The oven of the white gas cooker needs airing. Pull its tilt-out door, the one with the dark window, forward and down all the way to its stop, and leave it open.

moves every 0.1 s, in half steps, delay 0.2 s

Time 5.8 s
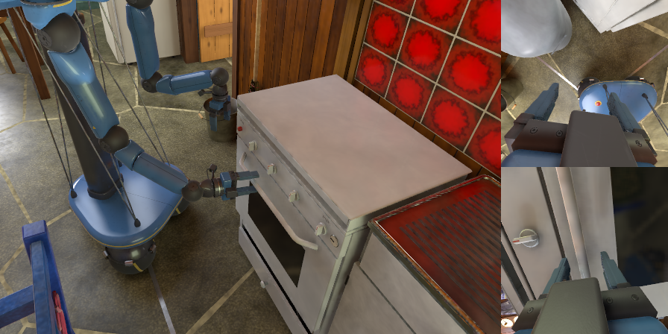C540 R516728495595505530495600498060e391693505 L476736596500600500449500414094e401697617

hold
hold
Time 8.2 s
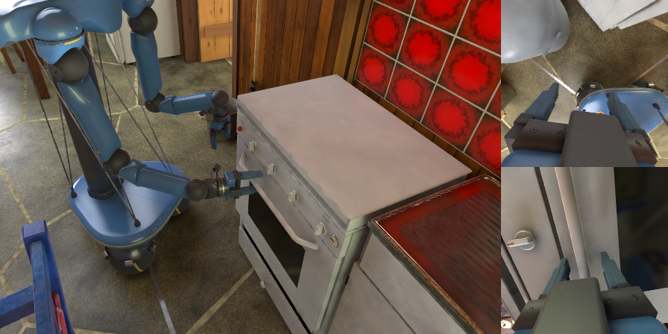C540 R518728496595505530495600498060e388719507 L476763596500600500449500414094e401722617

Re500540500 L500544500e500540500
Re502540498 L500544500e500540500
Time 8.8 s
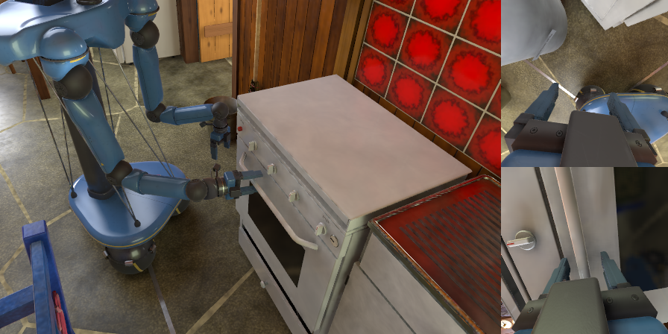C540 R518728496595505530495600498060e388733507 L475778596500600500449500414094e400736617

Re506538496 L500538500e500540500
Re508538497 L500538500e500540500
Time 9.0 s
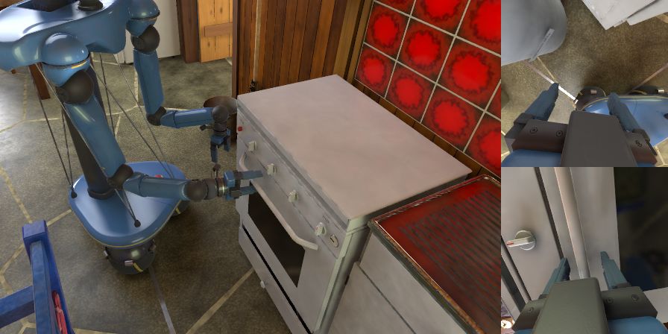C540 R518728496595505530495600498060e388737506 L475782596500600500449500414094e400740617

Re508538497 L500540500e500540500
Re510538497 L500542500e500540500
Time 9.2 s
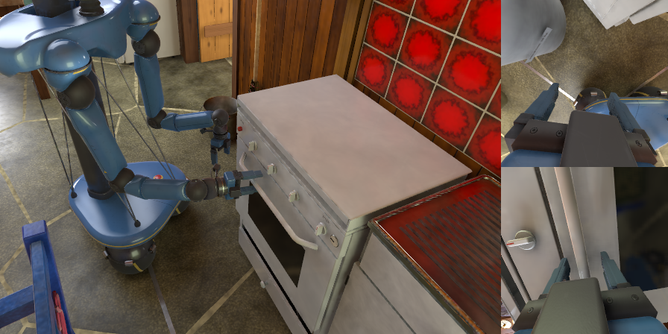C540 R518728496595505530495600498060e389741506 L475787596500600500449500414094e400745617

Re510536497 L500540500e500540500
Re510536495 L500538500e500540500
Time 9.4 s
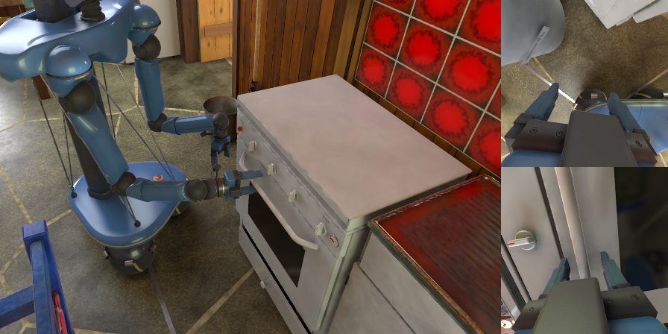C540 R518728496595505530495600498060e390745506 L476791596500600500449500414094e400749617

Re512536495 L500536500e500540500
R500500500e512536495 L500534500e502540500
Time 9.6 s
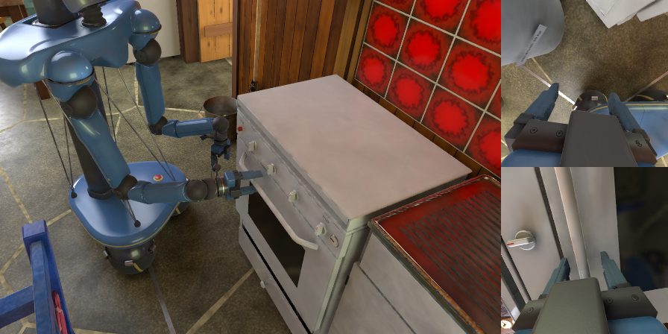C540 R518728496595505530495600498060e391749505 L476796596500600500449500414094e400754617

Re514536495 L500532500e502540500
Re514536495 L500530500e502540500
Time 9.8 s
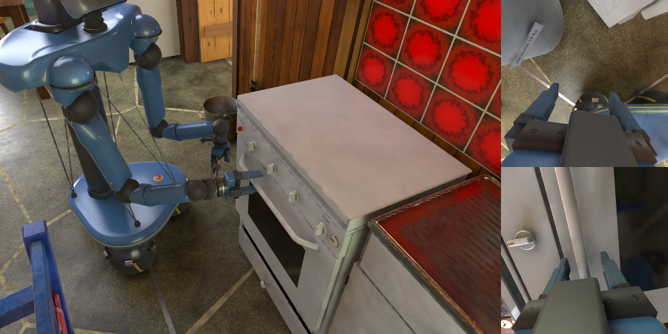C540 R518728496595505530495600498060e392754505 L475800596500600500449500414094e400758617

Re512530495 L500528500e502534500
Re510522495 L500526500e500528500
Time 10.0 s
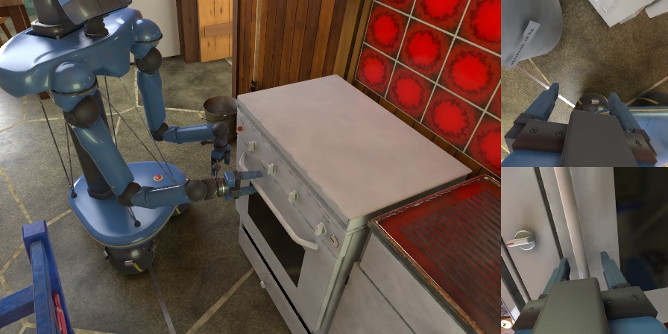C540 R518728496595505530495600498060e394757504 L476803596500600500449500414094e401763617

Re508520497 L500524500e500522500
Re508518497 L500522500e500520500
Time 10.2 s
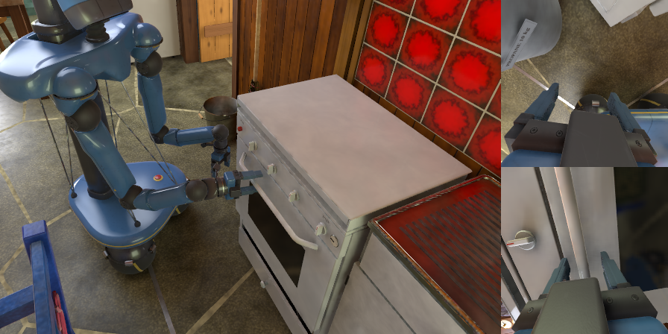C540 R518728496595505530495600498060e395761504 L476806596500600500449500414094e401767617

R500500500e508514497 L500518500e500518500
Re506512498 L500514500e500516500
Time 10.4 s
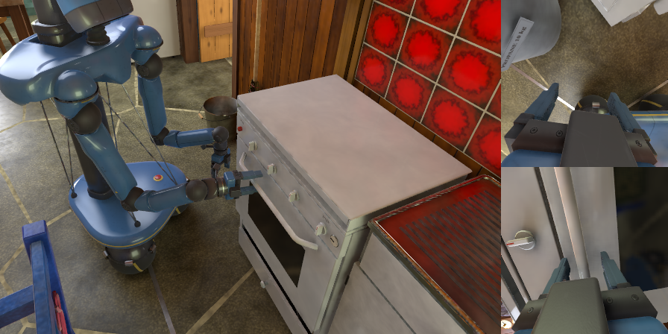C540 R518728496595505530495600498060e396763503 L476809596500600500449500414094e401769617

L500512500e500512500
L500510500e500510500
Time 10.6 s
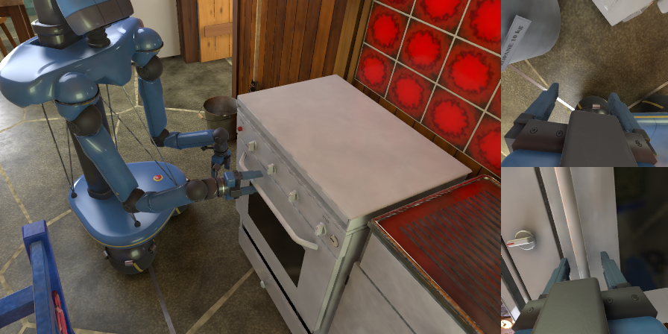C540 R518728496595505530495600498060e397765503 L476811596500600500449500414094e401771617

R500502500 L498506500
hold
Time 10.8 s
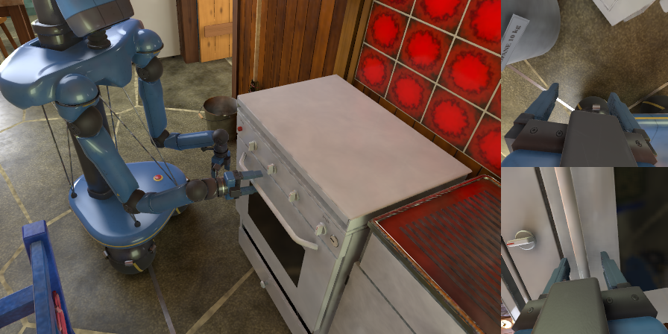C540 R518728496595505530495600498060e398766503 L476812596500600500449500414094e401773617

L500502500
hold
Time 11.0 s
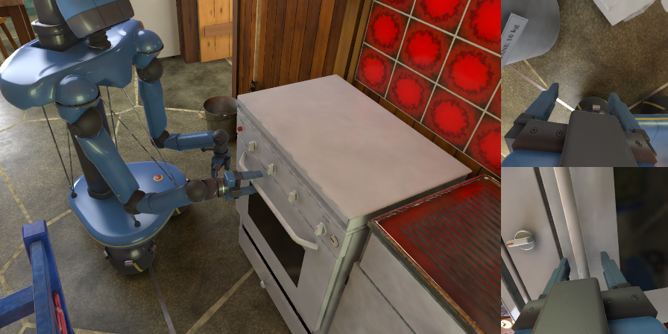C540 R518728496595505530495600498060e398767503 L475812596500600500449500414094e401773617

hold
R500500500500500500460
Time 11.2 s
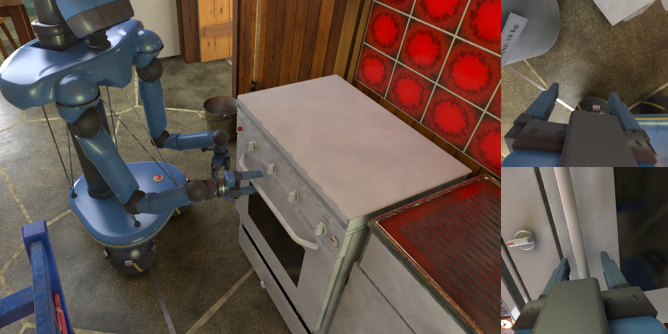C540 R518728496595505530495600498060e398766503 L475813596500600500449500414094e401773617

R500500500500500500460
R500500500500500500460
R500500500500500500460
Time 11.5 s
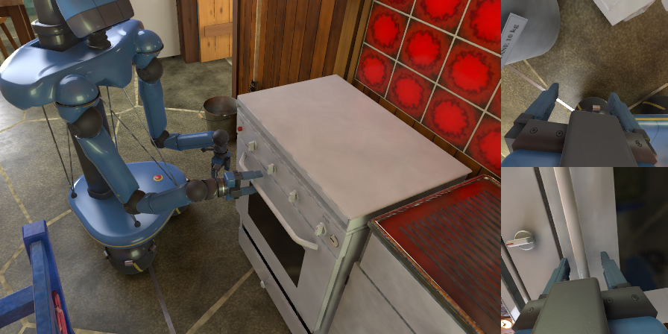C540 R518728496595505530495600498060e398766503 L476813596500600500449500414094e401773617

R498500500500500500464
hold
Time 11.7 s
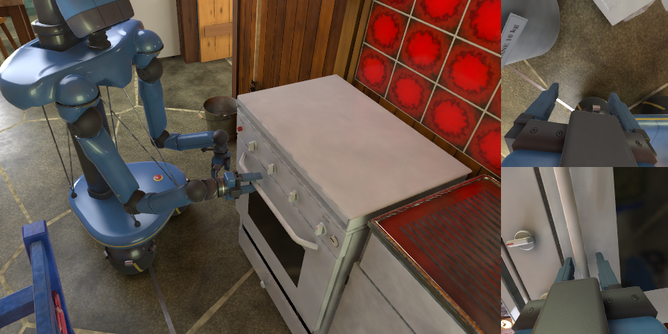C540 R518728496595505530495600498036e398766503 L476813596500600500449500414094e401773617

hold
hold
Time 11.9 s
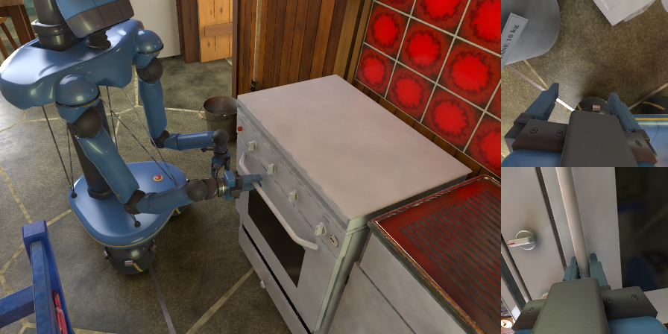C540 R518728496595505530496600498022e398766503 L476813596500600500449500414094e401773617

hold
hold
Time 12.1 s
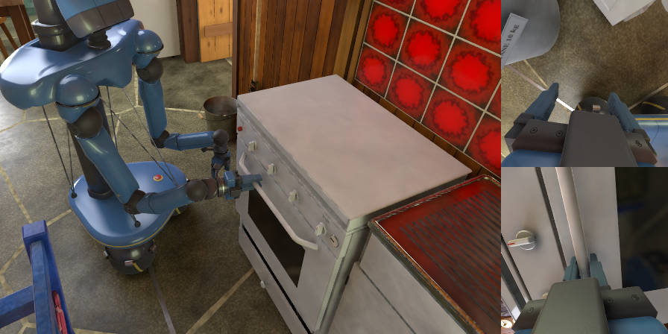C540 R518728496595505530496600498022e398766503 L476813596500600500449500414094e401773617

R490506497
R479508490
R455512480
R432518468
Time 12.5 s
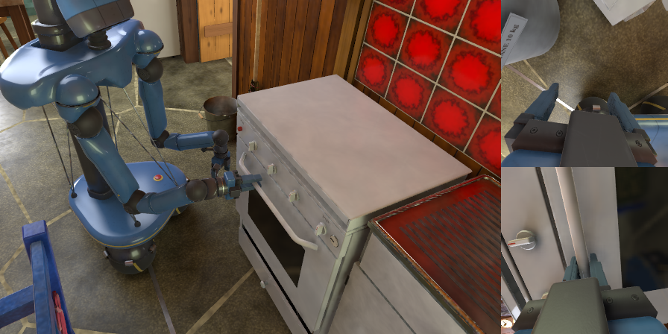C540 R518728496595505530496600498022e398766503 L476813596500600500449500414094e401773617

R413526459
R405534454
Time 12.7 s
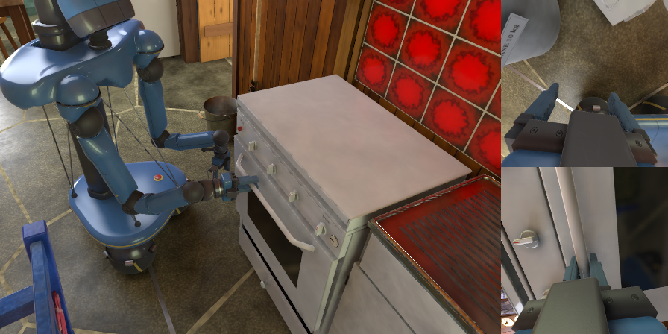C540 R513729494595504530496600498022e396767503 L476813596500600500449500414094e401773617

R407542454 L500498502
R411546457498500504500
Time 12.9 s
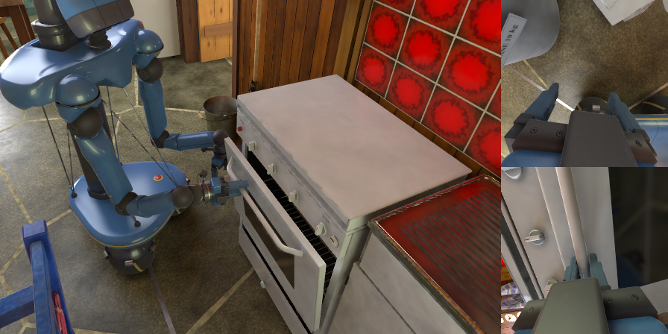C540 R504731489595504530496600498022e389769503 L475813596500600500449500414094e401773617

R415552459
R417556459
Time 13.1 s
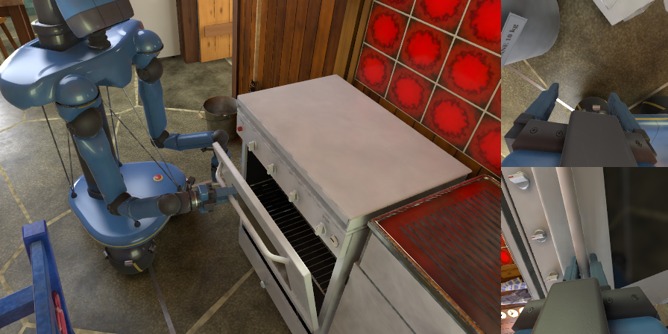C540 R494735484595504530497600498022e382771505 L475813596500600500449500414094e401773617

R421562462 L500500500
R427566464
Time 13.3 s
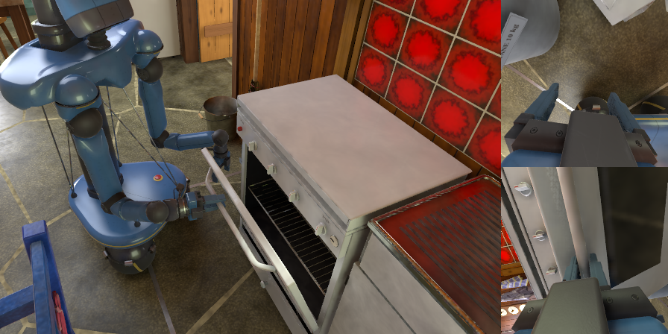C540 R484740479595504530496600498022e375772507 L475813596500600500449500414094e401773617

R430572466
R434576469
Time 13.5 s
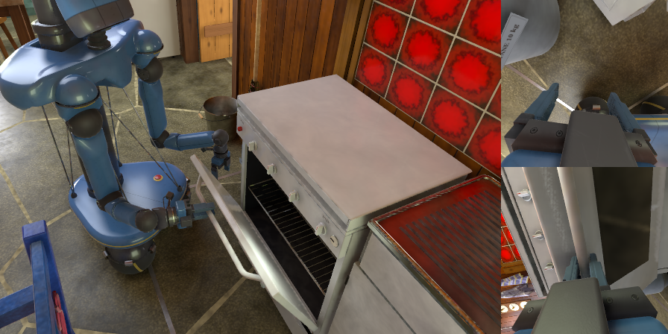C540 R475746475595504531496600498021e370773511 L475813596500600500449500414094e401773617

R438580471
R444584473
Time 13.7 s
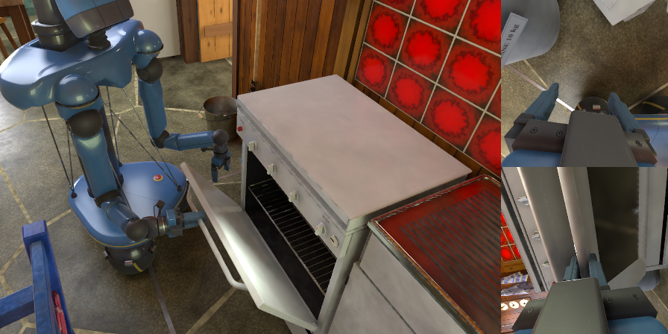C540 R467754471595504531496600498021e367773514 L475813596500600500449500414094e401773617

R448588476
R454590478
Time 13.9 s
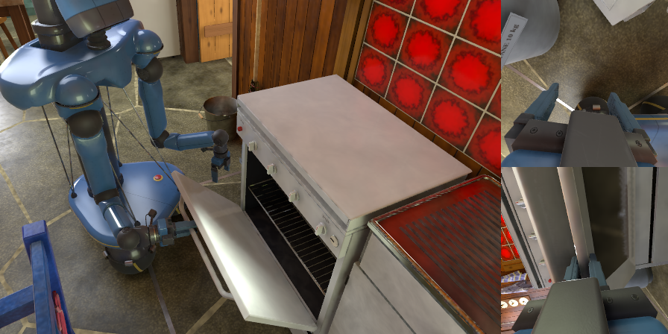C540 R460762467595504531496600498020e365773517 L475813596500600500449500414094e401773617

R459592481
R463594483500502504500
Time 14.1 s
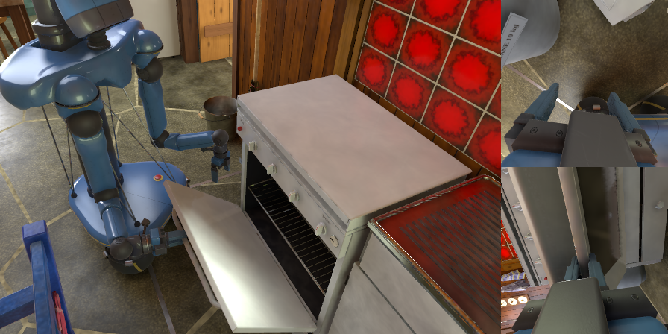C540 R453771464595504531496600498019e364773518 L475813596500600500449500414094e401773617

R469598485
R473600488
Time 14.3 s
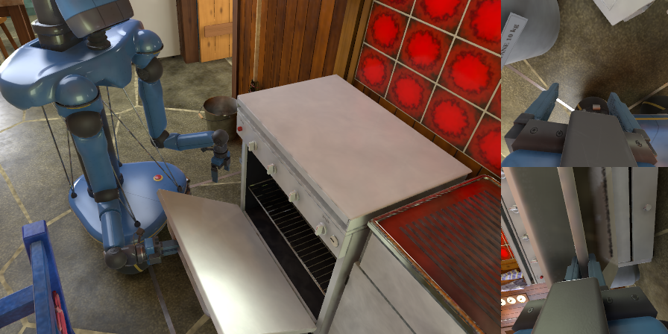C540 R448781461595504530496600498018e364773518 L475813596500600500449500414094e401773617

R479600490
R483602493
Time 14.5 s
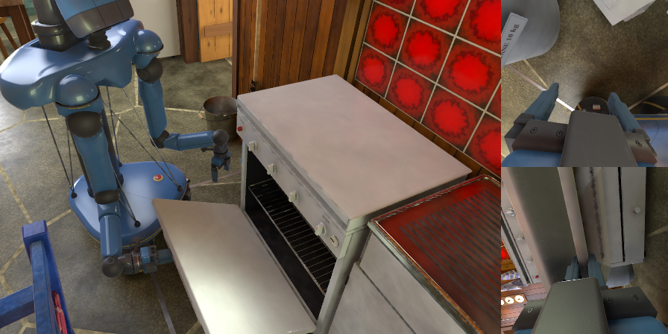C540 R444792459595504530496600498018e365773517 L475813596500600500449500414094e401773617

R488604495
R492600497498498504500
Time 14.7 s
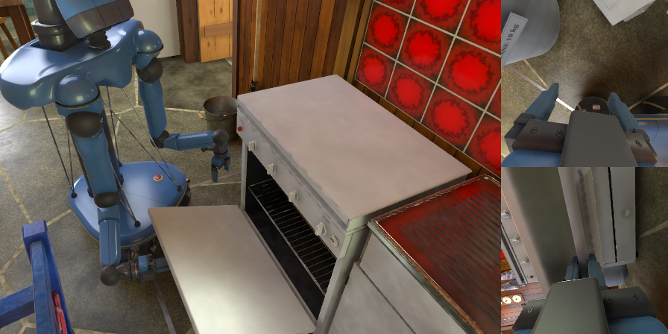C540 R441803458595505530496600498018e366773514 L475813596500600500449500414094e401773617

R498590500
R500580500
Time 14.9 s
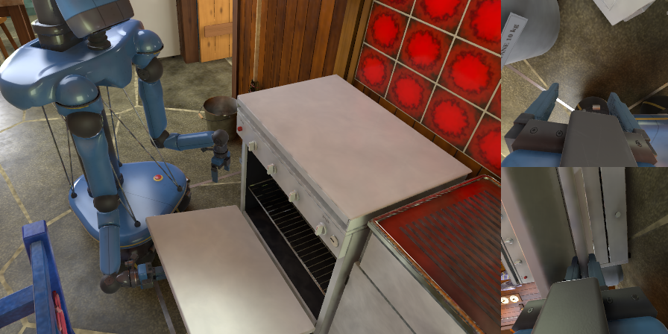C540 R439814457595505530496600498018e367773509 L475813596500600500449500414094e401773617

R504562502
R504544502
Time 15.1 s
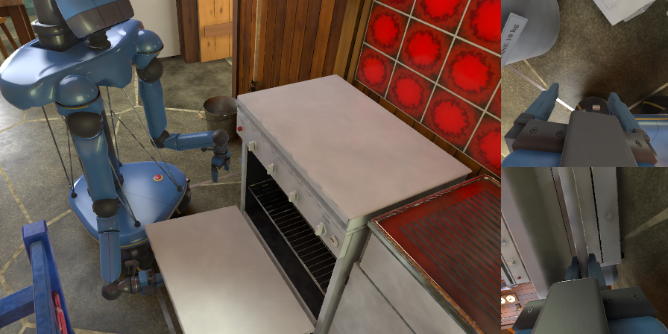C540 R439824457595505530495600497018e369772503 L475813596500600500449500414094e401773617

R504528502 L500500502
R504518502
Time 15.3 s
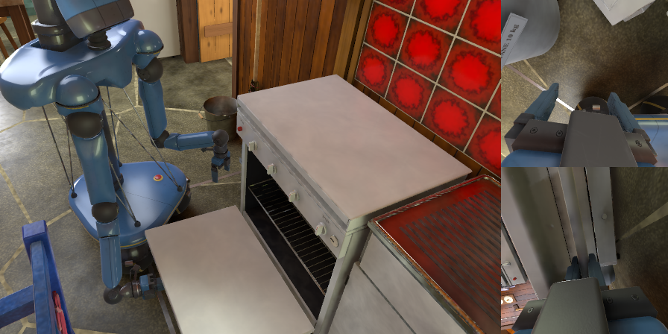C540 R439831457595506530495600497018e370771496 L475813596500600500449500414094e401773617

R502508502
hold
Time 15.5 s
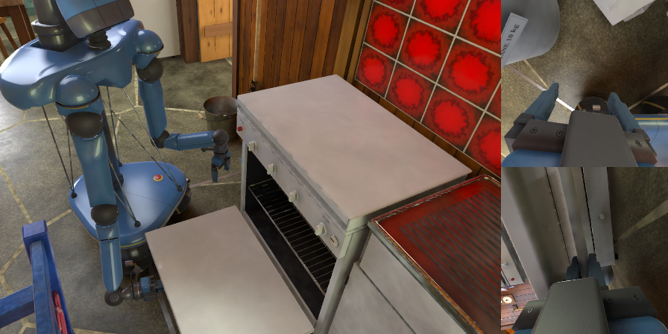C540 R439833457595505530495600497018e371770491 L476813596500600500449500414094e401773617

hold
hold
